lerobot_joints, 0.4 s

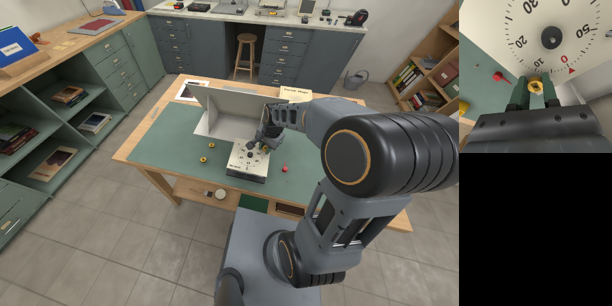R joints -20 12 117 0 51 -131, 421 130 104, 0 0 -100, 48 88 0, 25. Torso joints 474. Camera 9 184 630, 55 14 -83, 25 -97 0
{"j1.pos": -20.0, "j2.pos": 11.9, "j3.pos": 117.4, "j4.pos": -0.3, "j5.pos": 50.5, "j6.pos": -131.0, "grip.pos": 26, "t1.pos": 474.0}

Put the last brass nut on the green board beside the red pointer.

{"j1.pos": -20.0, "j2.pos": 11.9, "j3.pos": 117.4, "j4.pos": -0.3, "j5.pos": 50.5, "j6.pos": -141.4, "grip.pos": 23, "t1.pos": 474.0}
